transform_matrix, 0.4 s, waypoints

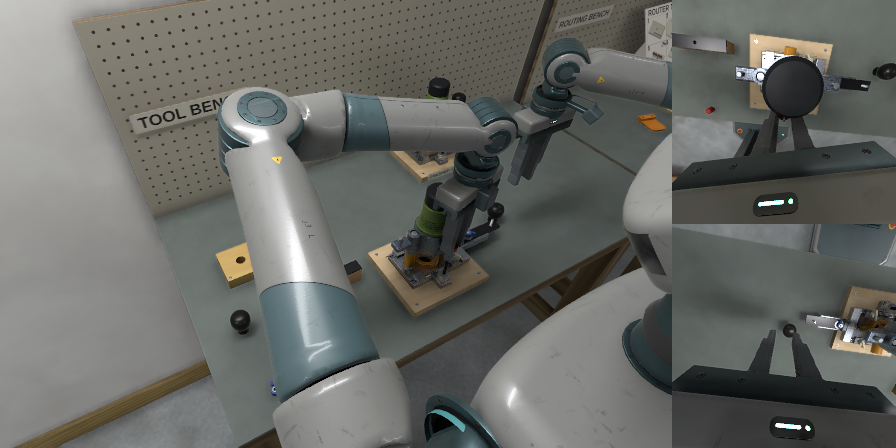R 497 -418 147, 0 0 -100, 0 100 0, 31. L 417 -159 140, 0 0 -100, 25 -97 0, 21. Base. Camera 38 309 761, 61 -34 -71, -49 -87 0
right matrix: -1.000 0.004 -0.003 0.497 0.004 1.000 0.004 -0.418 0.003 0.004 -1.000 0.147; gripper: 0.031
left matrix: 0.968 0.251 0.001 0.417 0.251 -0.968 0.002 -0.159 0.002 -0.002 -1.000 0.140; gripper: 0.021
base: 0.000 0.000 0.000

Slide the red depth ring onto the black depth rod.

right matrix: -1.000 0.004 -0.004 0.497 0.004 1.000 0.004 -0.418 0.004 0.004 -1.000 0.147
left matrix: 0.968 0.251 0.001 0.417 0.251 -0.968 0.004 -0.159 0.002 -0.004 -1.000 0.135; gripper: 0.000
